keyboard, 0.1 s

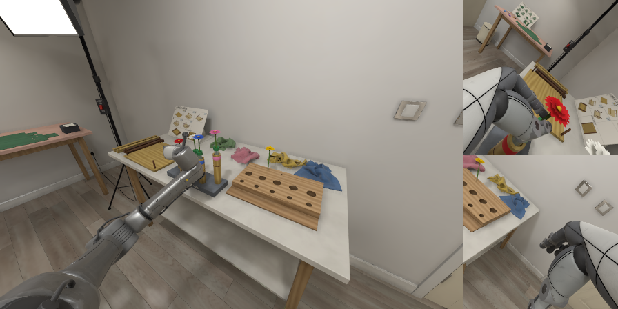R 484 151 108, 0 100 0, 36 0 93, 104, tips 9 -10 133, 25 112 135, 7 113 135, -11 113 131. L -274 327 733, 7 27 96, 100 -8 -5, 1, tips 16 -36 135, 19 -58 136, 7 -48 70, -11 -46 62. Base. Head 21 27. Camera 522, 0 45 89, 100 0 0

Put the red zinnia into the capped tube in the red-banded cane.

L> z13 middle 0 -1 1 ring 0 0 2
